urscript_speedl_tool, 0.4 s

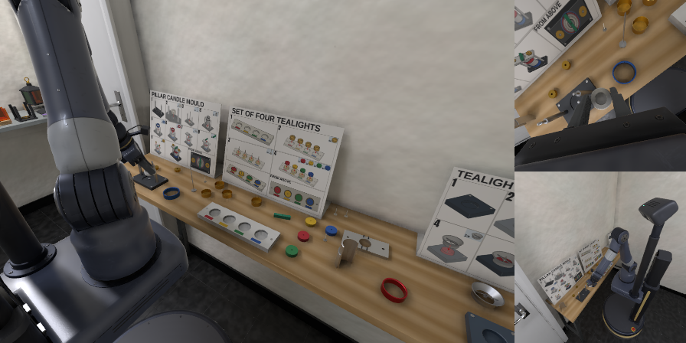R -383 432 746, 32 89 32, 57 9 -82, 38. Base. Camera 535, 1 51 86, 100 -1 0

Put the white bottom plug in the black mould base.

speedl(in_tool([-0.059, -0.127, 0.064, 0.20, 0.15, -0.89]), a=5)
rq_move(255)
set_base([0.000, 0.000, 0.000])
